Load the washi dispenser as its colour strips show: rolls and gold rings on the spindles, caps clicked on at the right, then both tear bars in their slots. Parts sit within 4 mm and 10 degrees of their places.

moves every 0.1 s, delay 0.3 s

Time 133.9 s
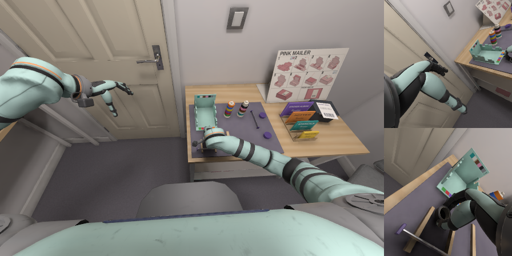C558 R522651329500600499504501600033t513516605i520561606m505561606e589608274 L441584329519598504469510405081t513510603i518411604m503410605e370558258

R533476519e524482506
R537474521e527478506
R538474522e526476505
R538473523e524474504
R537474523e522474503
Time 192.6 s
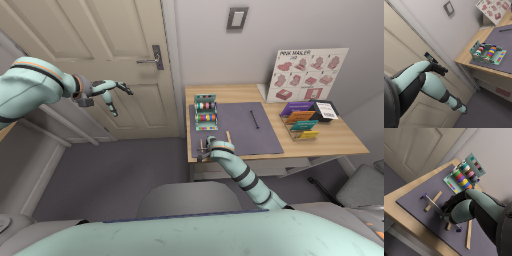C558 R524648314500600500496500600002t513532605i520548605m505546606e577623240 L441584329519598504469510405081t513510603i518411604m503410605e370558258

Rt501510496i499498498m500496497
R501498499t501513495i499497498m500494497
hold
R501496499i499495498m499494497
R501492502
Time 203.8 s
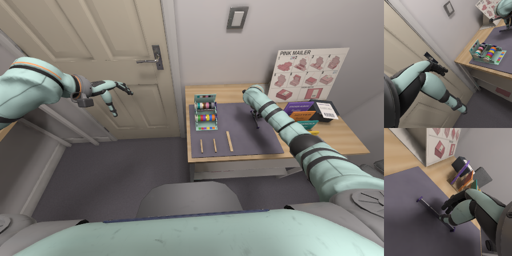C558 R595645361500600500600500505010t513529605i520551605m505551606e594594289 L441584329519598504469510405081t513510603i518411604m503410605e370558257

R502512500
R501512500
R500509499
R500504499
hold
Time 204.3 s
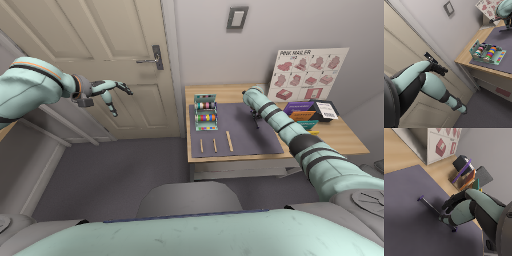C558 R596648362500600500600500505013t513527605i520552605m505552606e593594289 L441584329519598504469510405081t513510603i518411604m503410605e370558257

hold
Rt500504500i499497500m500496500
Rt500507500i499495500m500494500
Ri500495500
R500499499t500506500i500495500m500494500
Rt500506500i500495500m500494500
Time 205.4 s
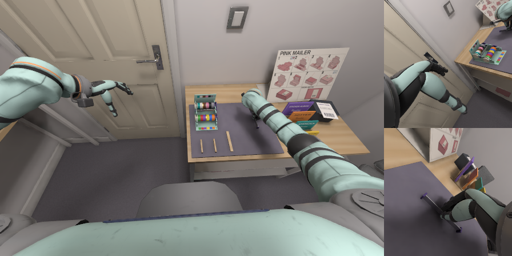C558 R596651362500600500600500505000t512533606i520545606m505545607e592594289 L441584329519598504469510405081t513510603i518411604m503410605e370558257

R501497499t501511496i499494498m499494497
R500496498
R498492498500498500500
R496488497500495500500
R491487495500490500500e511498494
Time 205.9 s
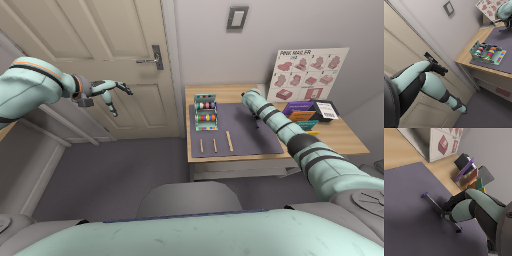C558 R596651362500600500600500505000t513535604i520546605m506545605e592594289 L441584329519598504469510405081t513510603i518411604m503410605e370558257

R486488493500486500500
R482489491500483500500
R478488490500482500500
R474488490500481501500
R471488491500481501500
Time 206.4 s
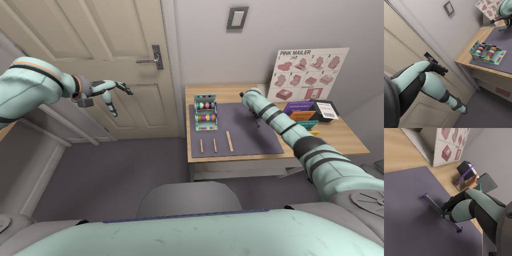C558 R592646360500600500598500519000t513535604i520545605m505545605e597594286 L441584329519598504469510405081t513510603i518411604m503410605e370558257

R467488491499481500500
R465487491500481500500e500499501
R463487491500482500500e499498503
R462488492500482500500
R461490493500481501500
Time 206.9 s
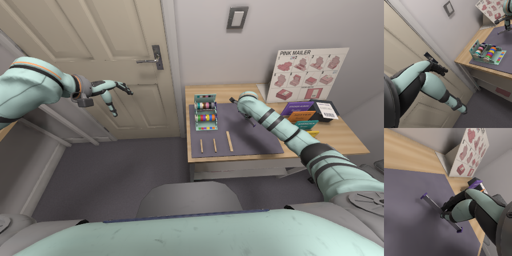C558 R576640355500600500585500553000t513535604i520545605m505545605e600595282 L441584329519598504469510405081t513510603i518411604m503410605e370558258

R460492494499481501500
R459493496500481500500
R458495498500481500500e487497512
R460498499500482501500e488495513
R464499499500482501500
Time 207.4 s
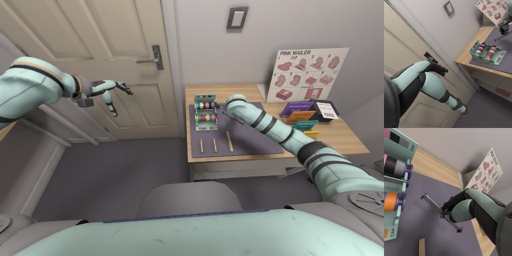C558 R555634352500600500560500580000t513535604i520545605m505545605e598595284 L441584329519598504469510405081t513510603i518411604m503410605e370558258

R469499499500481501500
R474498499500481501500
R479498499500482500500
R483498499500482500500
R487499498500485501500
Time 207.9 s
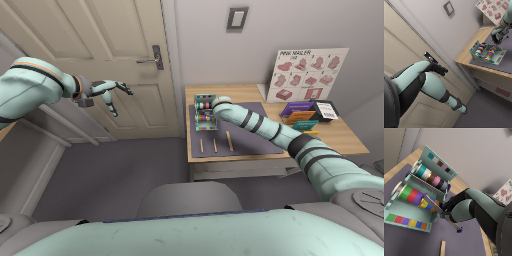C558 R533634352500600500528500596000t513535604i520545605m505545605e592594290 L441584329519598504469510405081t513510603i518411604m503410605e370558257

R490501498500489501500
R494504499500494501500
R498507499500497500500
R500505499
R501501499500500501500
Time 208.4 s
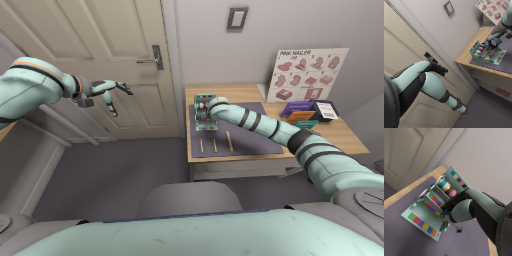C558 R524634351500600500498500600000t513535604i520545605m505545605e591592293 L441584329519598504469510405081t513510603i518411604m503410605e370558257

hold
hold
hold
hold
R501503499501499501500
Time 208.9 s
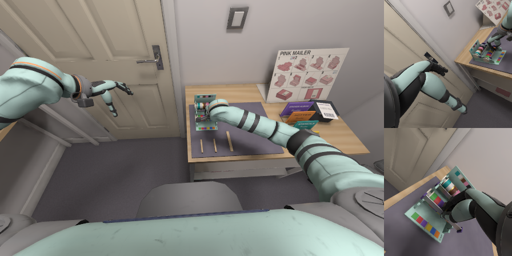C558 R523637351500600500495500600000t513535604i520545605m505545605e591592292 L441584329519598504469510405081t513510603i518411604m503410605e370558257

R501508499501498502500
R500509499501499502500
R500507499
R501505499
R501504500
R500505500
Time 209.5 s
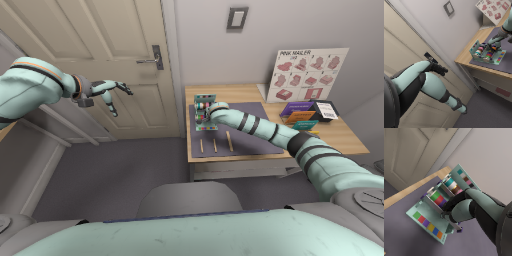C558 R523641351498600501494499600000t513535604i520545605m505545605e591593291 L441584329519598504469510405081t513510603i518411604m503410605e370558257

R500505499
hold
Rt502511496i498494497m500495498
hold
hold
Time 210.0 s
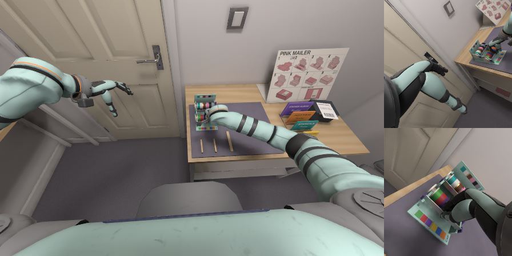C558 R523644351497600501494498600000t513535604i520545605m505545605e591595290 L441584329519598504469510405081t513510603i518411604m503410605e370558257

Rt501506498i499497499m499497499
Rt499500500i501500500m499500500
Rt500499500i500501500m500501500
Rt500499500i500502500m500502500
Rt500498499i500502500m500503499
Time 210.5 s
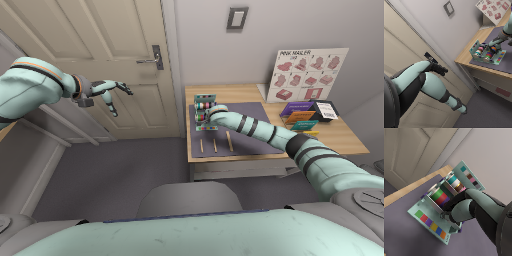C558 R523644352497600501494498600000t513534605i520545605m505545606e591595290 L441584329519598504469510405081t513510603i518411604m503410605e370558258

Rt500498500i500503500m500504500
R501499499t500495499i500504500m500506500
Rt500496500i500503500m500507501
Rm500507501
Rm500507501
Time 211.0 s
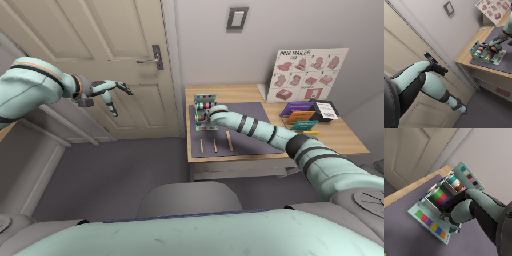C558 R523644352497600502494498600003t512531605i520548605m505546604e591595290 L441584329519598504469510405081t513510603i518411604m503410605e370558258

Rm501507502
R501499500e501496503
Rm501507503e501496503
R501499499m500507503
R501497499m500507503
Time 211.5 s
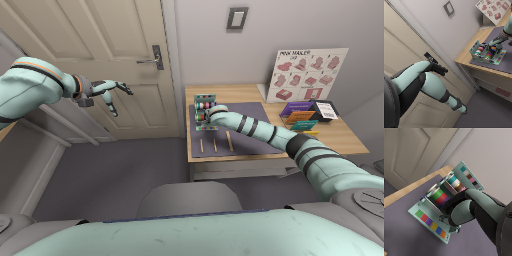C558 R523644351497600502494498600009t512528604i520551605m505549603e591595290 L441584329519598504469510405081t513510603i518411604m503410605e370558258

R501493499
R501489498
R501487497m500498499
R500488498m500495498
hold
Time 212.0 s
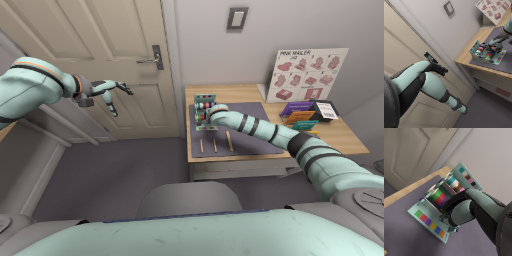C558 R523642351498600502494498600013t512528604i520551605m506556607e592593291 L441584329519598504469510405081t513510603i518411604m503410605e370558258

Rm500497499
R501499499
Rm500499500
hold
R501497498t500497500i500503500m500503500
R501487494t500491500i500509500m500509500
R501475490t500486500i500514500m500514500
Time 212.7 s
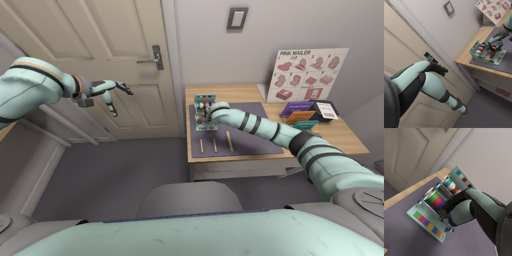C558 R523638350497600501494498600011t512528604i520551605m506551605e592592291 L441584329519598504469510405081t513510603i518411604m503410605e370558257

R501463486t500483500i500517500m500517500
R502455484t500483500i500517500m500517500e508485507
R502456484
R502462486499499500500
R501471490
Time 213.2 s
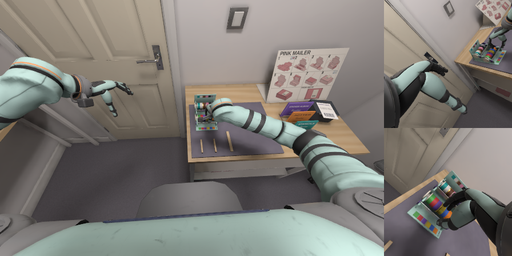C558 R523628347497600502494498600036t512515605i520564605m506564605e594590291 L441584329519598504469510405081t513510603i518411604m503410605e370558257

R501481493
R500490496
R500496498
hold
hold
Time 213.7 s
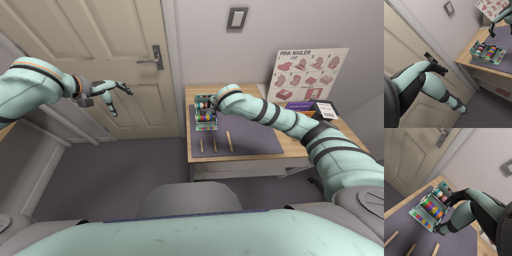C558 R524611340497600501493499600060t512503605i520575605m506576605e597583295 L441584329519598504469510405081t513510603i518411604m503410605e370558258

hold
hold
hold
hold
hold
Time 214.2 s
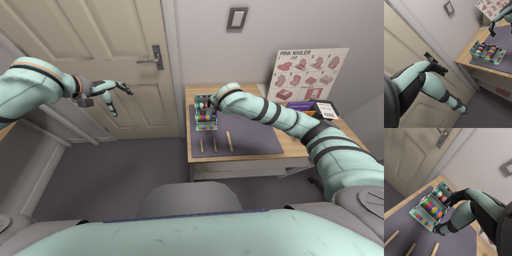C558 R524610340497600501493499600060t512503605i520575605m506576605e597583295 L441584329519598504469510405081t513510603i518411604m503410605e370558257

hold
hold
hold
hold
hold
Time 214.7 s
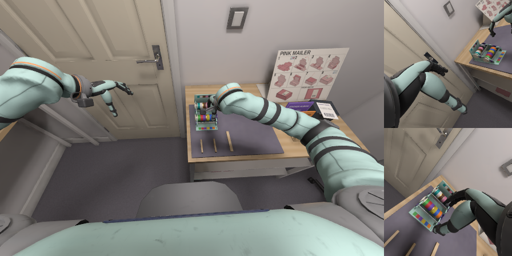C558 R524610340497600501493499600060t512503605i520575605m506576605e597583295 L441584329519598504469510405081t513510603i518411604m503410605e370558257

done
